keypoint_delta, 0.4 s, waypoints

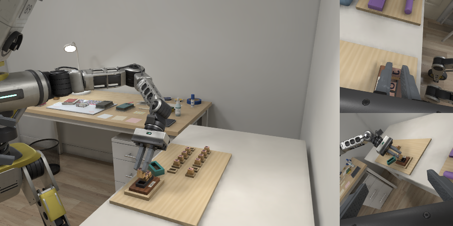R -362 231 547, 74 42 53, 37 40 -84, 110. L -93 408 741, -28 71 -65, -92 0 40, 17. Base. Camera 508, 0 30 95, 100 1 0

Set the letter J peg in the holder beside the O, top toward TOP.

R500500500 L500505500516500494485500507
